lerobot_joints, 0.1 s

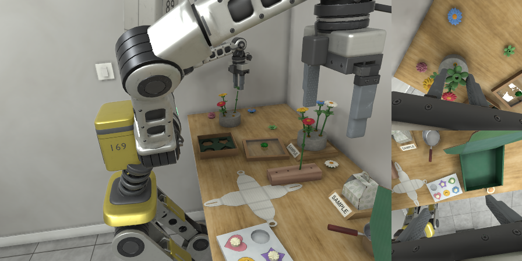R joints 1 141 6 69 139 -111 -9, 323 -461 1243, 0 0 -100, 0 -100 0, 110. L joints 103 66 -91 61 -90 104 18, 460 524 986, -3 -2 -100, 37 -93 0, 38. Torso joints 348. Base. Camera 80 -827 1418, 9 90 -43, 99 -14 -9
{"right_j1.pos": 1.3, "right_j2.pos": 141.3, "right_j3.pos": 5.7, "right_j4.pos": 69.4, "right_j5.pos": 138.5, "right_j6.pos": -110.7, "right_j7.pos": -9.0, "right_grip.pos": 100, "left_j1.pos": 103.3, "left_j2.pos": 65.5, "left_j3.pos": -91.4, "left_j4.pos": 61.1, "left_j5.pos": -89.6, "left_j6.pos": 104.1, "left_j7.pos": 17.6, "left_grip.pos": 35, "t1.pos": 348.4, "forward.pos": 0.0, "left.pos": 0.0, "turn_left.pos": 0.0}

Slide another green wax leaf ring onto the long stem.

{"right_j1.pos": 1.3, "right_j2.pos": 141.3, "right_j3.pos": 5.7, "right_j4.pos": 69.4, "right_j5.pos": 138.5, "right_j6.pos": -110.7, "right_j7.pos": -9.1, "right_grip.pos": 100, "left_j1.pos": 102.4, "left_j2.pos": 66.5, "left_j3.pos": -91.3, "left_j4.pos": 62.4, "left_j5.pos": -89.2, "left_j6.pos": 102.9, "left_j7.pos": 18.0, "left_grip.pos": 34, "t1.pos": 348.4, "forward.pos": -0.1, "left.pos": 0.0, "turn_left.pos": 0.0}
